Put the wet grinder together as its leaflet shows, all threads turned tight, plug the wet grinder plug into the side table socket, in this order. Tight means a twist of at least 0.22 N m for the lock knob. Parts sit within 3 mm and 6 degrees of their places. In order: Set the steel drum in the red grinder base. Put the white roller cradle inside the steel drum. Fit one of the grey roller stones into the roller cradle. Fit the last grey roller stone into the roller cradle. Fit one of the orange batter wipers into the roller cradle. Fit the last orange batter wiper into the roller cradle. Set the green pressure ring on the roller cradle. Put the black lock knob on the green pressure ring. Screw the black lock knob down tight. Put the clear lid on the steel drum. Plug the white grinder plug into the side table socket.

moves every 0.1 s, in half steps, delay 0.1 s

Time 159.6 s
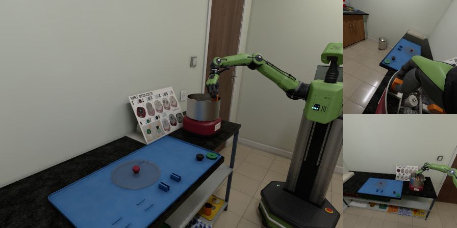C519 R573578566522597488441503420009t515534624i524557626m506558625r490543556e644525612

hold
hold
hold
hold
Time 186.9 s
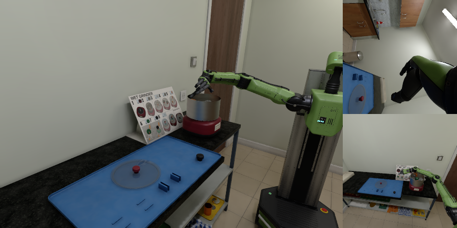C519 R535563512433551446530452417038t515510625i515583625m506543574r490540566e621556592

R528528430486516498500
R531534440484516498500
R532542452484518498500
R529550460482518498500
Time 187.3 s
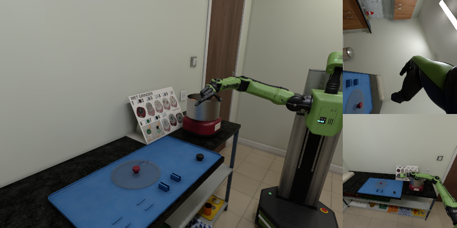C519 R540568500428548449521445419038t515510625i515583625m506543574r490540566e620561594

R528556468481520496500
R525562477481524496500
R524578481481528494500
R516584484485530492500
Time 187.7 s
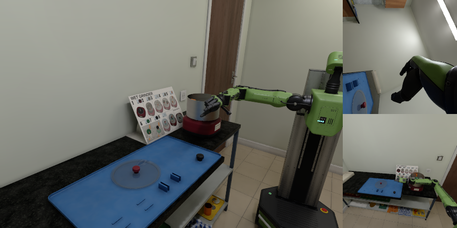C519 R546582493421543456505433426038t515510625i515583625m506543574r490540566e619577596

R510586483489532489500
R507588477492532487500
R504586467498532482500
R501582460503530477500
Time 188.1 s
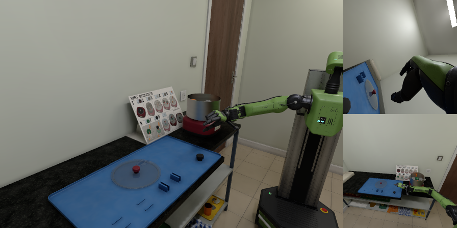C519 R548600489417547471482428433038t515510625i515583625m506543574r490540566e620608588

R498576454507526473500
R496564450510522471500
R494552450514518468500
R493540457516516468500
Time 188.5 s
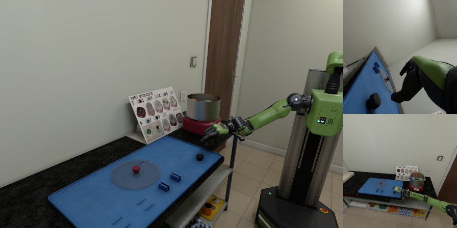C519 R547616480424565489457438435038t515510625i515583625m506543574r490540566e626629564

R491532463516514468500
R489522473514514468500
R486514482514512466500
R485504492514512466500
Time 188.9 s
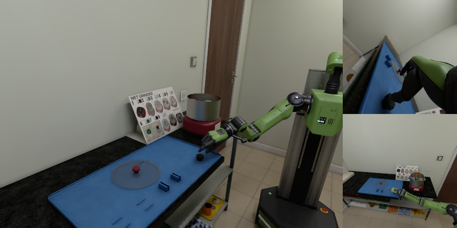C519 R546623474442581504437458434038t515510625i515583625m506543574r490540566e628627542

R486498502514512466500
R489494511512512466500
R492490517510512467500
R496486521510512465500
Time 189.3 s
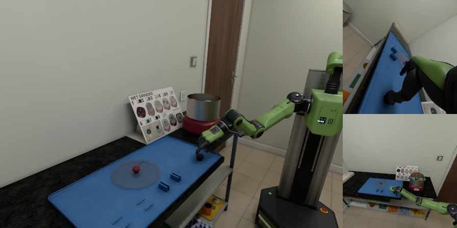C519 R544623475464592516424482438038t515510625i515583625m506543574r490540566e626616530

R503484524508510467500
R504490518506506479500
hold
R500500502
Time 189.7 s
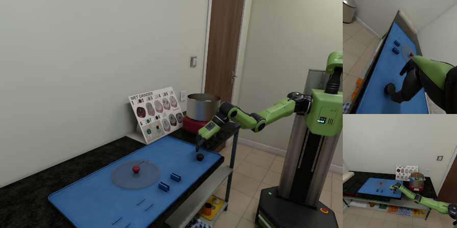C519 R545621478483596522419499442038t515510625i515583625m506543574r490540566e624603525

hold
R500502500500502500500
R497518506500504498500
R495538511500508498500
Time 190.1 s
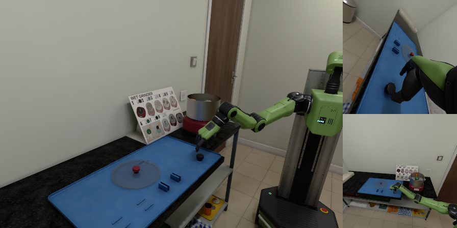C519 R545621479484596522418500442038t515510625i515583625m506543574r490540566e624603525

R493548511500508500500
R493546511500506500500
R493536509500504500500
R497526506500504500500
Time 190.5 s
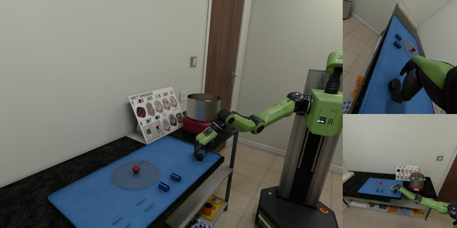C519 R544631481486596523415501447038t515510625i515583625m506543574r490540566e624607527

R498516502
R500510502
hold
hold
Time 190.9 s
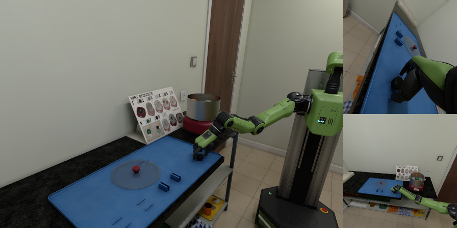C519 R543634482486596524415500448038t515510625i515583625m506543574r490540566e624608527

R500500500
hold
Rt500503500i500496500
Rt500504500i500495500
Rt500504500i500495500
Rt500504500i500495500
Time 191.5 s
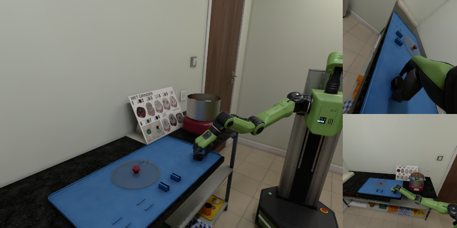C519 R543634482486596524415500448033t515513625i515580625m506543574r490540566e624609527

Rt500504500i500495500
Ri500495500
Rt500504500i500495500
Rt500504500i500495500
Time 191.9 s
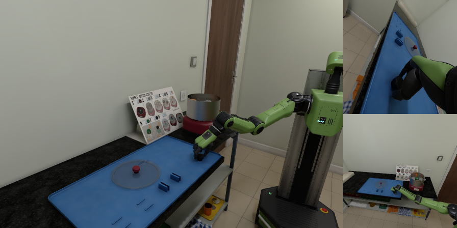C519 R543634482486596524415500448027t515517625i515574625m506543574r490540566e624609527

Rt500505500i500495500
Rt500505500i500495500
Rt500503499i500497499
Rt501507498i501492498m500500499r500501499
Rt501512497i502488497m500500497r500500497
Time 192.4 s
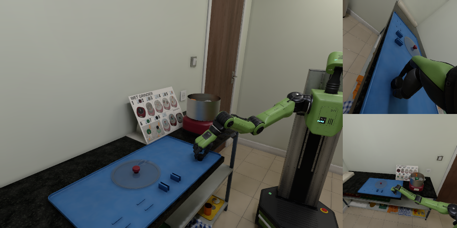C519 R543634482486596524415500448022t515520625i515571626m506543574r490540566e624609527

Rt501513497i502487497
Rt501513498m500500497r500500497
Rm500500497r500500497
Ri501487497m500500497
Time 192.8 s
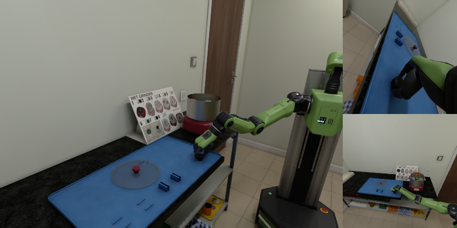C519 R543634482486596524415500448020t515521624i516570625m506543570r490540562e624609527

Rm500500497r500500497
hold
R500498500m500500497r500501497
R500494500
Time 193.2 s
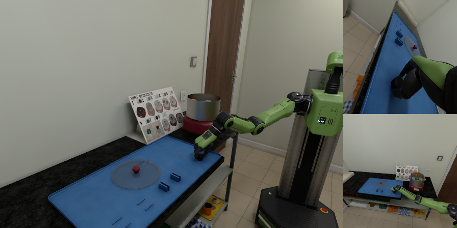C519 R543634482486596524415500448020t515521624i515570625m506543567r490540559e624609527

R500488500
R500486500m500501498r500501499
R502480500
R504452503502496502500
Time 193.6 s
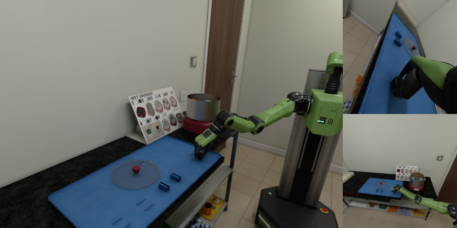C519 R543632482486596523415500448021t515521624i515570625m506544564r490542557e624608527

R507416509504492503500m500501499r500501499
R512394517506490503500
R517390522506488501500
R519390526506488501500
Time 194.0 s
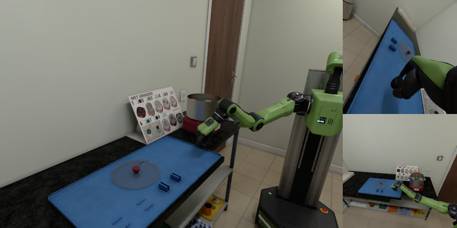C519 R545615484483595525418500443021t515521624i515570625m506545563r490543556e623603527

R521390526504488501500
R524390527502488500500
R524392527500490500500
R524392527496492500500
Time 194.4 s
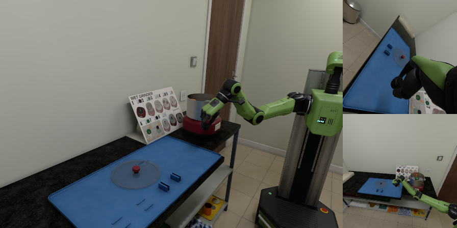C519 R549592489480595526423501436021t515521624i515570625m506545563r490543556e621593526

R526392529494492499500
R528392531494492499500
R528400529492492501500
R519438520
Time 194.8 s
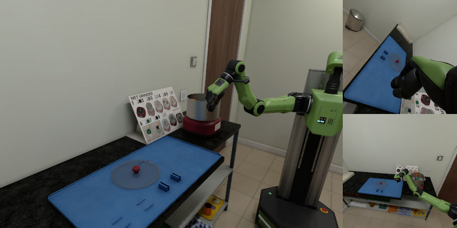C519 R554572494479595521427499432021t515521624i515570625m506545563r490543556e620580526

R507478507498498500500
hold
hold
hold
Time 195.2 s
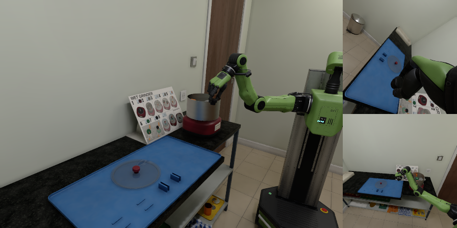C519 R556564497478596518429497430021t515521624i515570625m506545563r490543556e620575527

hold
hold
R502500500
hold
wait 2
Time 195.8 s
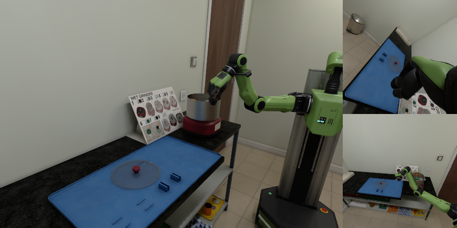C519 R556564497478596518429497430021t515521624i515570625m506545563r490543556e620575527

B499500496
B494500484
B488500466
R499496508 B483501448
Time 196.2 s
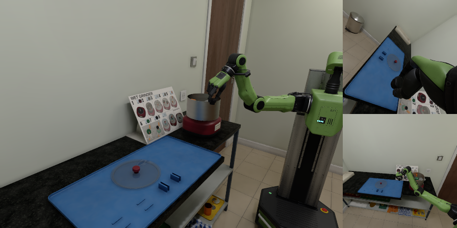C519 R555564502478596519427497432021t515521624i515570625m506545563r490543556e620575529

R499496510 B479501435
R499498506 B476502429
B476502429
B478502433
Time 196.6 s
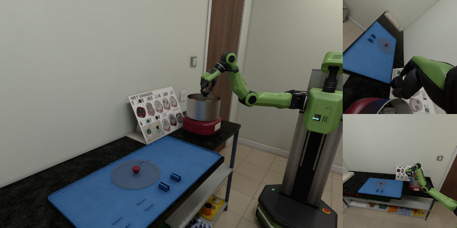C519 R553564546482596523416497446021t515521624i515570625m506545563r490543556e621575557

B481501445
R501500496500500500500 B486501460
R501500494 B492500479
hold
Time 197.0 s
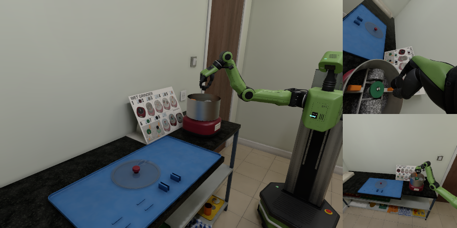C519 R557564580485596525409497459021t515521624i515570625m506545563r490543556e627575584

R499502492
hold
hold
hold
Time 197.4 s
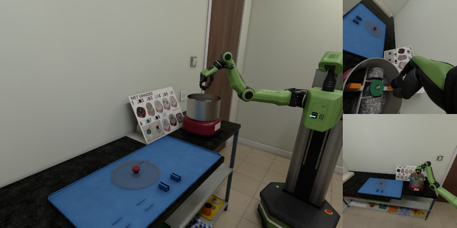C519 R557564579486596525409497459021t515521624i515570625m506545563r490543556e627575585

R500500500t500513497
hold
hold
hold
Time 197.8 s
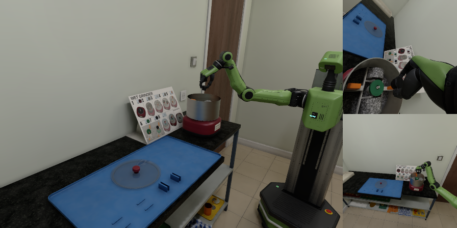C519 R557564579486596525409497459021t514521624i515570625m506545563r490543556e627575585

R501528494500506496500
R501560490501514492500
R499584490501520494500
R498586496502524498500
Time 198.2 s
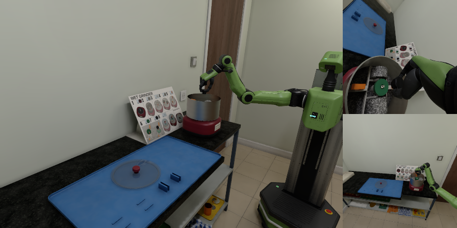C519 R557572578490596526406500465021t514521624i515570625m506545563r490543556e627579585

R500558500500516500500
hold
hold
R502498500500500498500
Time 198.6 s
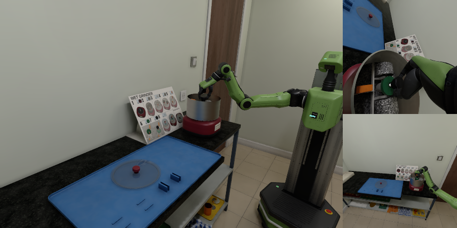C519 R557582578493596527403500474021t514521624i515570625m506545563r490543556e628590587

hold
R500500500500500500500
hold
hold
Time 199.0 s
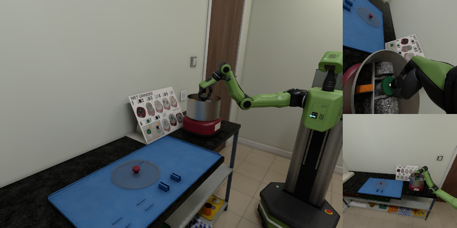C519 R557582578493596527403501474021t514521624i515570625m506545563r490543556e627589586

R500502498
R500504498500502502500
R500508498
R500510500500504500500
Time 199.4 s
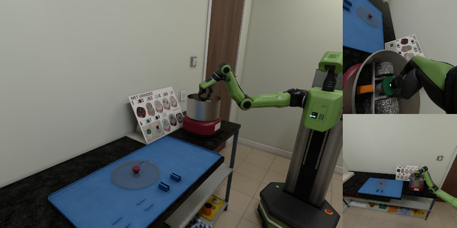C519 R557582578493596527403500475021t514521624i515570625m506545563r490543556e628590587

R500512500
R500510500
R500506500500502500500
hold
